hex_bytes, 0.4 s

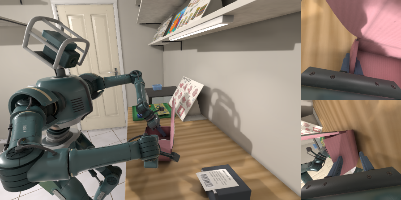R -4 406 537, 8 66 75, -7 75 -65, 50. L 60 475 811, 58 81 -6, -10 0 -99, 9. Base. Camera 500, -1 30 95, 100 5 0

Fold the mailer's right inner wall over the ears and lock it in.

7FE691A708BD8037FD73E800800800800800800F18800800800
